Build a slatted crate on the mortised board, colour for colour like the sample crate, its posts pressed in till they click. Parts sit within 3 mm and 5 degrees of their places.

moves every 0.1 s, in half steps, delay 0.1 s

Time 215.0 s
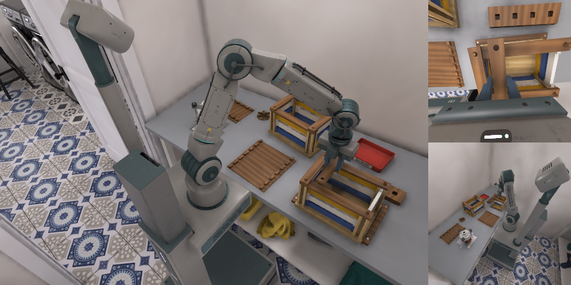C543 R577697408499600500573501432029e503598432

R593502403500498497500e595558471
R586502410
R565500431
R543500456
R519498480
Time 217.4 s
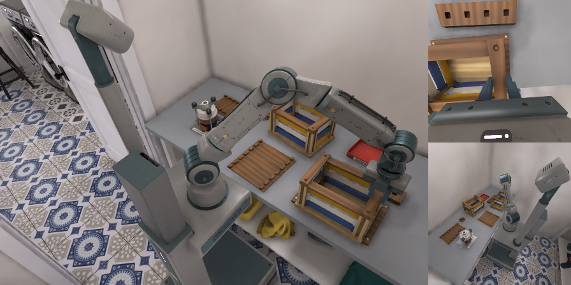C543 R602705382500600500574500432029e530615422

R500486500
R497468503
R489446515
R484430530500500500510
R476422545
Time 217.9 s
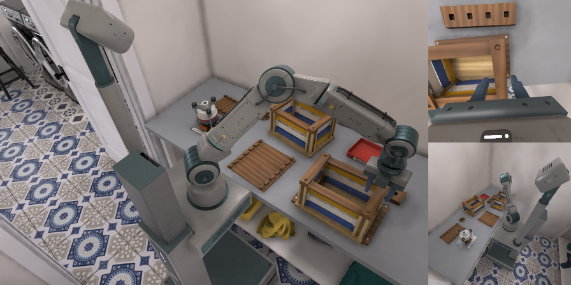C543 R601700383500600501574500432050e528613422

R472424552e450462528
R470430556
R473436554
R479450540499498501500
R485468525
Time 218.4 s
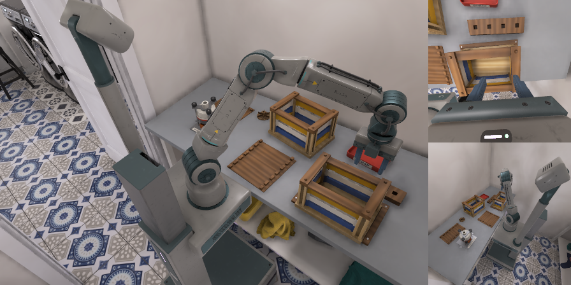C543 R595681397501600500574500432060e515603428

R494486514
hold
R500500500
hold
hold
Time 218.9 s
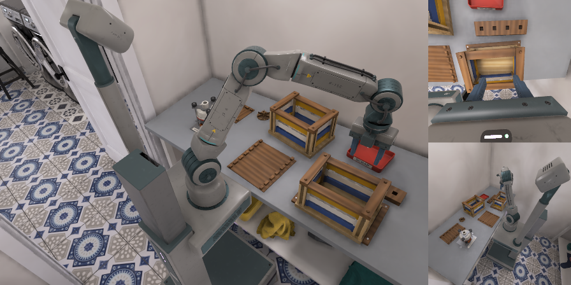C543 R593676400500600500574500433060e511601429

hold
hold
hold
hold
hold
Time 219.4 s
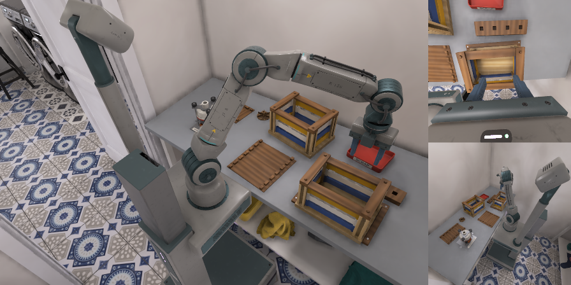C543 R593676400500600500574500433060e511601429

done
